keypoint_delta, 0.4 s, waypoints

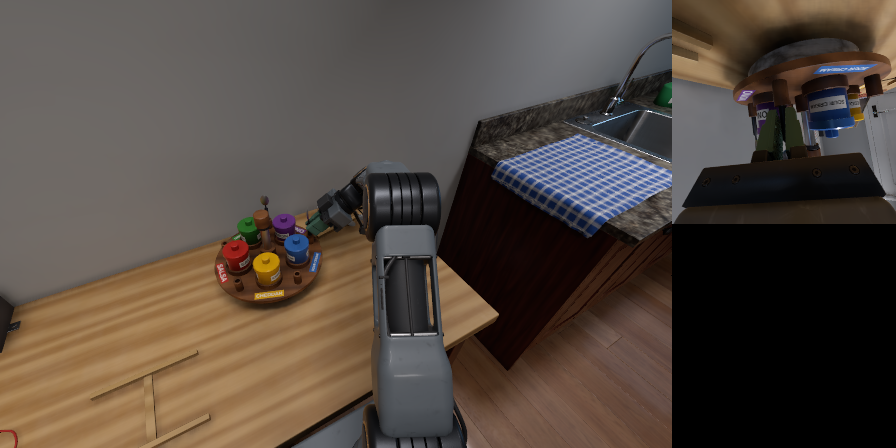R -60 553 616, -75 65 -12, 17 0 -99, 8. Base. Camera 661, 0 66 75, 100 0 0

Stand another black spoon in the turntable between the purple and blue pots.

R479502531502499484502499500 B500500500
